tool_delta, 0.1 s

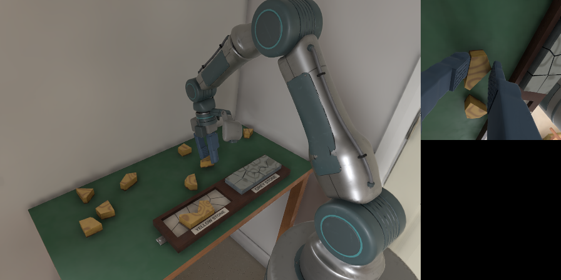R 40 594 776, 21 96 -20, 71 -29 -65, 31. Base. Camera 643, 3 55 83, 100 -5 0

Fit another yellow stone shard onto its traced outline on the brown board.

R475521480499506482491 B500500500
